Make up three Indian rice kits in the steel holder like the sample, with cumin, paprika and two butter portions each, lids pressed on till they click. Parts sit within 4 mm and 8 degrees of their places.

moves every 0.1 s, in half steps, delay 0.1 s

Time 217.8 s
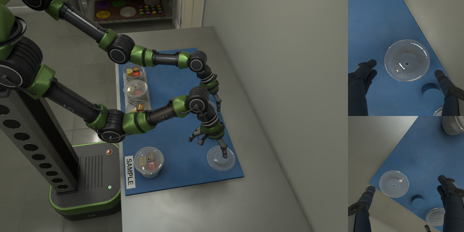C551 R538707382500600500417500555126t500425645i512574647m488574646e445688392 L543725454499600500586501449122t500570645i512431647m488431647e444668483

hold
L497502501
hold
hold
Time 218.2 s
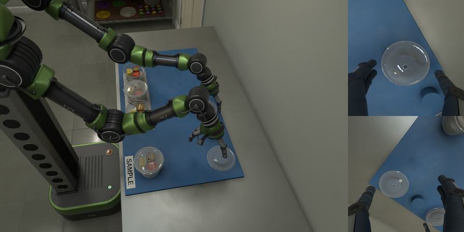C551 R538707382500600500417500555126t500425645i512574647m488574646e445688392 L544727454500600500586500449122t500570645i512431647m488431647e444667483

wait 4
L496498500
hold
hold
hold
L495510502t500504500i500496500m500496500
L494522504497498501500t500505500i500495500m500495500
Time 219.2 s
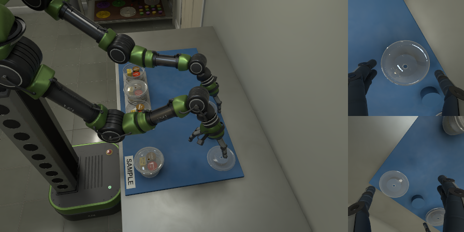C551 R538707382500600500417500555126t500425645i512574647m488574646e445688392 L544727454500600500586500449122t500570645i512431647m488431647e444668482

L494530504
L494528504
L496520503
L497514501
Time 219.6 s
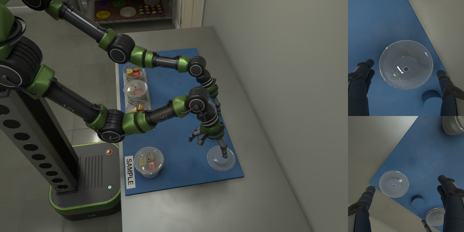C551 R538707382500600500417500555126t500425645i512574647m488574646e445688392 L543731454499600499587500450126t500575645i512426647m488426646e444668483

L497506501
hold
hold
hold
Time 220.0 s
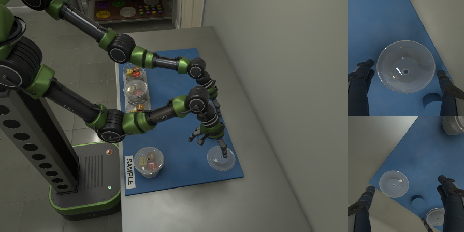C551 R538707382500600500417500555126t500425645i512574647m488574646e445688392 L544733454500600499587500450126t500575645i512426647m488426646e444667483

Lt500491500i500508500m500509500
Lt500492501i500503501m500504501
Lt500495502i500504501m500504501
Lt500497500i500504500m500504500
Lt500497499i500503499m500503499
Lt500501499i500500499m500503499
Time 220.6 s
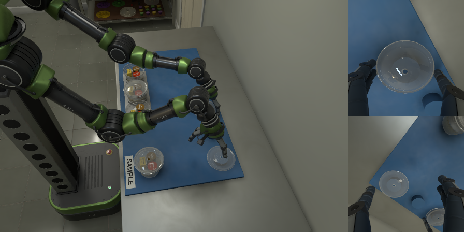C551 R538707382500600500417500555126t500425645i512574647m488574646e445688392 L544733454500600499587500450119t500568647i512432648m488432648e444667483

Lt500499501i500500501m500500501
Lt500494503i500505502m500504502
Lt500488504i500508503m500507503
hold
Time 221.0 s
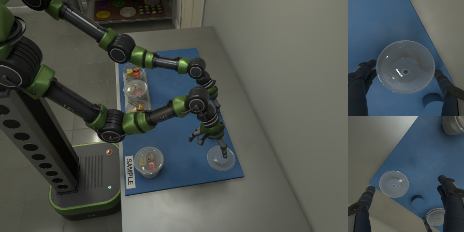C551 R538707382500600500417500555126t500425645i512574647m488574646e445688392 L544733454500600499587500450118t500568646i512432647m488433647e444667483

Lt500490502i500508502m500508502
L495496502
L490488506m500509502
L479474512
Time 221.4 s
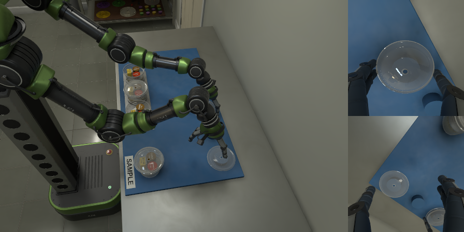C551 R538707382500600500417500555126t500425645i512574647m488574646e445688392 L543733454500600499587500450116t500566647i512433648m488433648e444667483

L457462526501502498500
L424452544501504498500
L396448561500506500500
L374446575500506500500
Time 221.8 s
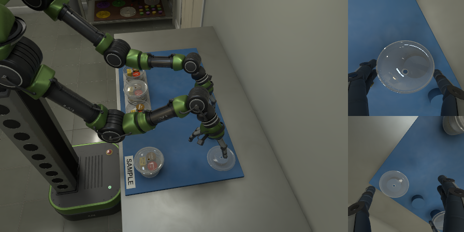C551 R538707382500600500417500555126t500425645i512574647m488574646e445688392 L536727458501600500586499449116t500566647i512433648m488433648e438676485

L361448583502508501500
L353454586502508501500
L351458587501508503500
L350462588501508503500
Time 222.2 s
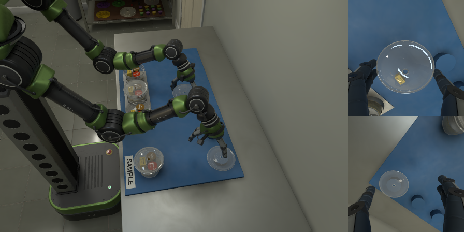C551 R538707382500600500417500555126t500425645i512574647m488574646e445688392 L515719471501600500584499445116t500566647i512433648m488433648e421691492

L350466588501508503500
L350470588501508503500
L350472588501508503500
L349476590501508503500
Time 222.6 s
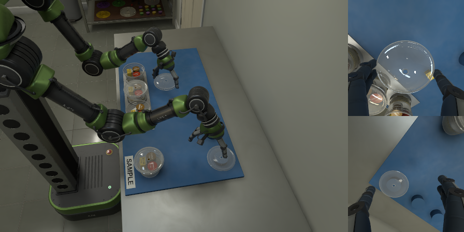C551 R538707382500600500417500555126t500425645i512574647m488574646e445688392 L491714485501600500581499442116t500566647i512433648m488433648e403701498

L349480590501508503500
L348484587501508503500
L354490584501508503500
L369502575499508502500
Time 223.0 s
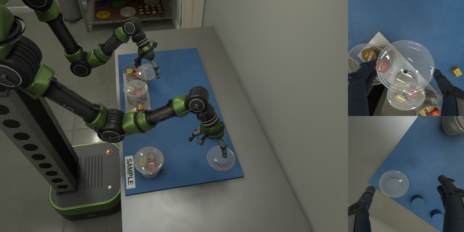C551 R538707382500600500417500555126t500425645i512574647m488574646e445688392 L467711499501600500579499439116t500566647i512433648m488433648e386706502

L393512562
L429520542500504500500
L461524521502502501500
L485520508
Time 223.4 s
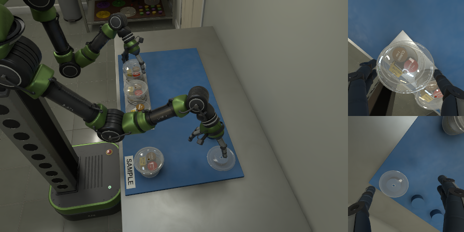C551 R537707382500600500417500555126t500425645i512574647m488574646e445688392 L451712508501600500577499436116t500566647i512433648m488433648e371707501

L494514504
hold
L497502501
hold
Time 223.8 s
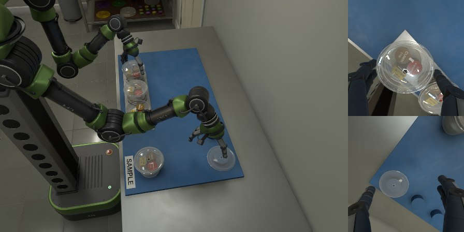C551 R538707382500600500417500555126t500425645i512574647m488574646e445688392 L450715509501600500577500436116t500566647i512433648m488433648e368707500

hold
hold
hold
L500500500
L501500498
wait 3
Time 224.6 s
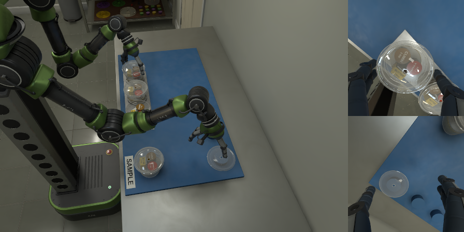C551 R538707382500600500417500555126t500425645i512574647m488574646e445688392 L450715509500600500577500436116t500566647i512433648m488433648e368707500

L498508499498500499500
L497516496497502501500
L497520496
L496516498
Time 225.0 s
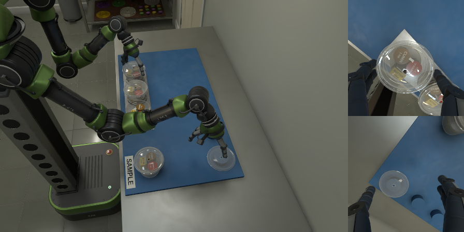C551 R538707382500600500417500555126t500425645i512574647m488574646e445688392 L451717508500600500576499436116t500566647i512433648m488433648e367707500

L498510499i500507501
hold
hold
hold
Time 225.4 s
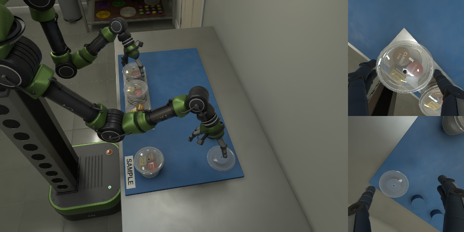C551 R538707382500600500417500555126t500425645i512574647m488574646e445688392 L450718508500600499576500435116t500566647i512433647m488433648e366707499

Lt500493502i500505502m500507502
Lt500498501i500502501m500502501
Lt500501500i500499500m500499500
Lt500502500i500498500m500498500
Lt500503500i500497500m500497500
Lt500504500i500496500
Lt500504500m500498500
Lt500504500i500498500m500498500
L497498501t500503499m500498500
L497488501
L497478501t500501499
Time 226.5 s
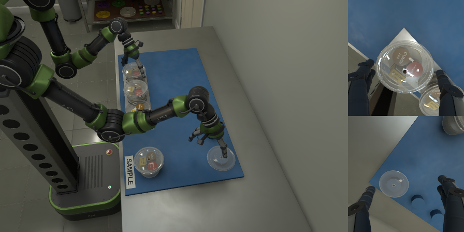C551 R538707382500600500417500555126t500425645i512574647m488574646e445688392 L450718508500600499576500435126t500574646i512426647m488427647e366707499

L497472501m500499500
L497474501
L497482501501500498500
hold
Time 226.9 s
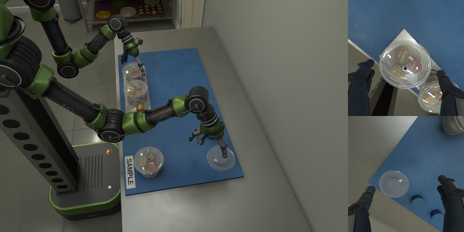C551 R538707382500600500417500555126t500425645i512574647m488574646e445688392 L450714508500600499576500435126t500575646i512426647m488426647e368707500

hold
hold
hold
L497500501502500501500t500492500i500508500m500509500
L497502501t500488500i500512500m500512500
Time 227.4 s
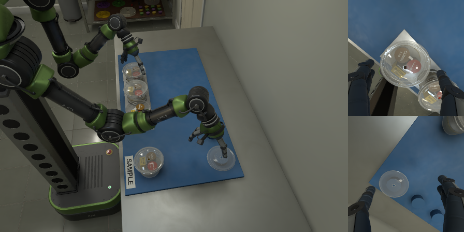C551 R538707382500600500417500555126t500425645i512574647m488574646e445688392 L450714508501600500576499435126t500574646i512427647m488426647e368707500

L497504501t500489499m500510499
Lt500490499i500510499m500509499
Lt500489499i500510499m500510499
Lt500498501i500501500m500501500
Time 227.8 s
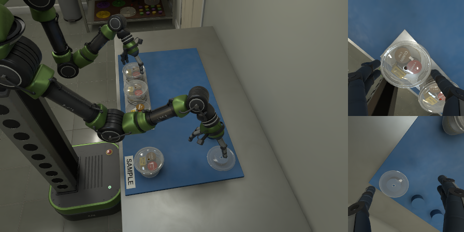C551 R538707382500600500417500555126t500425645i512574647m488574646e445688392 L450714509500600500576500435102t500560645i512441647m488440647e368707500

L497502501t500493501i500504501m500504501
Lt500499500i500501500m500501500
L497506501t500493500i500505500m500505500
L498510499t500491500i500507500m500507500
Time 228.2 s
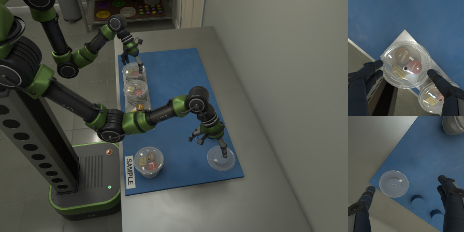C551 R538707382500600500417500555126t500425645i512574647m488574646e445688392 L450715509500600500576500435092t500554646i512446647m488445647e368707500

L498514499t500499500i500502500m500502500
L498516499t500502500m500501500
L498520499499500502500t500504500m500502500
L498526499t500505500
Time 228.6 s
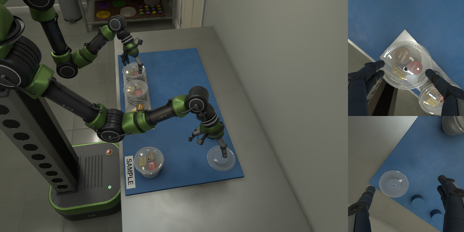C551 R537706382500600500417500555126t500425645i512574647m488574646e445688392 L450715509501600501576500435086t500550646i512448647m488447647e367707500

L498528499
L498530499t500506499m500503500
Li500501500
Lt500507499
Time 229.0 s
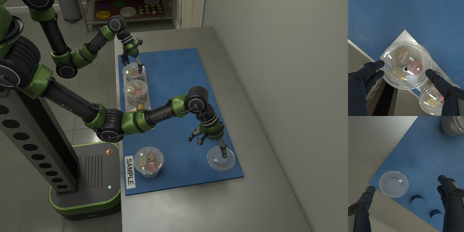C551 R537707382500600500417500555126t500425645i512574647m488574646e445688392 L450716509501600501576500435086t500550645i512448646m488447646e367707500

L498520499t500507500
L498508499i500501501m500504501
L498498499t500508500
L499488497t500508500m500504501
L499484497t500506500i500500501m500503501
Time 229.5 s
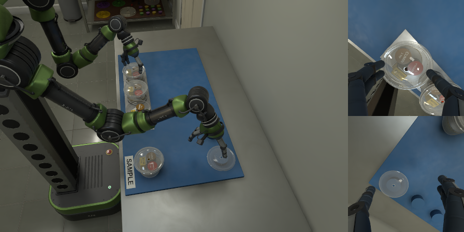C551 R538707382500600500417500555126t500425645i512574647m488574646e445688392 L450716509500600501576501435088t500553645i512448646m488448646e368707500

L496482498t500499501m500501501
Lt500496500m500498500
Lt500495500
hold
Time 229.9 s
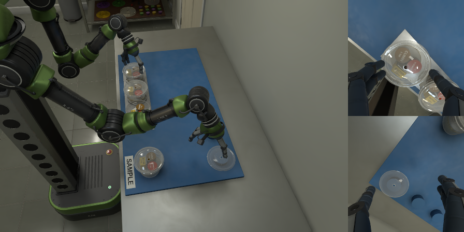C551 R538707382500600500417500555126t500425645i512574647m488574646e445688392 L450714508499600500576501435091t500557645i512448647m488450647e369707500

hold
hold
L510488489501504498500t500491501i500507500m500508500
L525478476500512496500t500487501i500511500m500512500
L555476449502524492500t500488500i500511500m500512500
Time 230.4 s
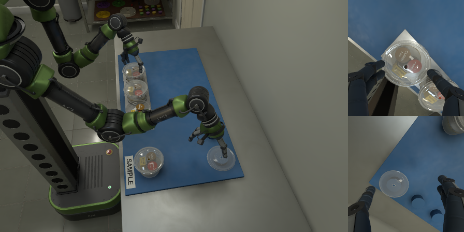C551 R538707382500600500417500555126t500425645i512574647m488574646e445688392 L450713508500600500576501435086t500552645i512449647m488449647e369707500

L585484423503538488500t500489500i500511500m500512500
L606494402506548487500t500489500i500512500m500512500
L617504392507552486500t500498500i500501500m500501500
L619514388507554486500t500494499i500504499m500504499
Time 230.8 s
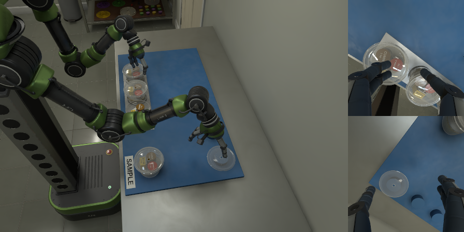C551 R538707382500600500417500555126t500425645i512574647m488574646e445688392 L462710498505600502563499423057t500537646i512463647m488464647e380707502

L620520386509554485500t500499500i500501500m500501500
L620526386510554485500t500494499i500505499m500505499
L619532388511554485500t500498500i500503500m500503500
L618538390511552485500t500497500
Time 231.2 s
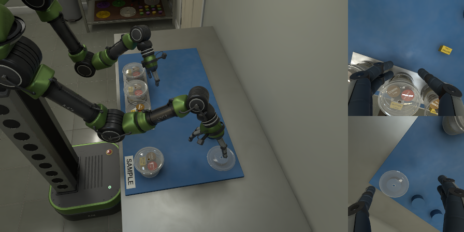C551 R538707382500600500417500555126t500425645i512574647m488574646e445688392 L482713480513599505538500407049t500533645i512466647m488467646e395704499

L614544395511550485500t500493499i500505500m500505500
L600550406510546487500t500498500i500501500m500501500
L581554421510538489500t500502500i500501500
L553550448506526492500
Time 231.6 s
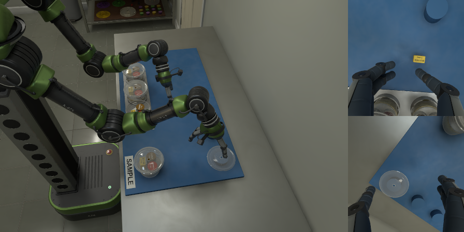C551 R538707382500600500417500555126t500425645i512574647m488574646e445688392 L501720463521598507511505401040t500528645i512470646m488471646e409698492

L528540473
L511528492
hold
L499508502
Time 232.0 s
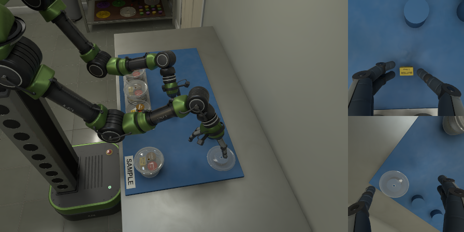C551 R538707382500600500417500555126t500425645i512574647m488574646e445688392 L508727456525597507500507400044t500531645i512470646m488470646e413696489

L499504502500500500500
hold
hold
hold
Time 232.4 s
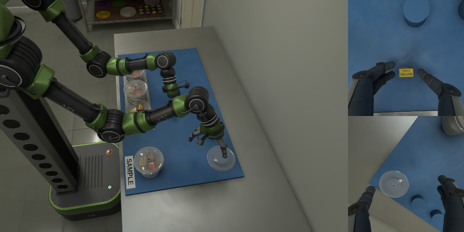C551 R538707382500600500417500555126t500425645i512574647m488574646e445688392 L508728456525597507500507400045t500532645i512470646m488470646e413696490

hold
hold
L496498503
hold
L496498503
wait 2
L495512502
L495524502500502500500
L493532501
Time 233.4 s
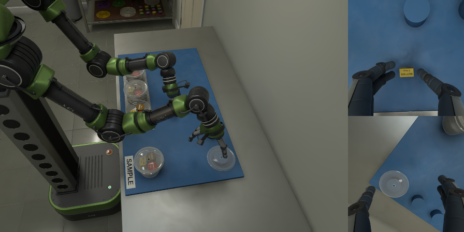C551 R538707382500600500417500555126t500425645i512574647m488574646e445688392 L508728457525597507500507400045t500532645i512470646m488470646e413696490

L495530502
L497524501
L497516501
L497508501
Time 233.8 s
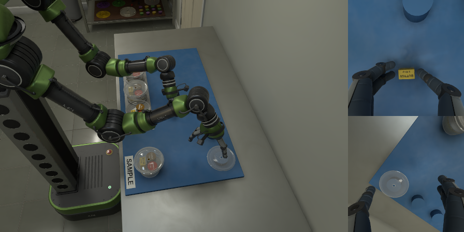C551 R538707382500600500417500555126t500425645i512574647m488574646e445688392 L508734457525597507499507400045t500532645i512470646m488470646e412697490

hold
hold
hold
Lt500496500i500504500m500503500
Li500505500m500504500
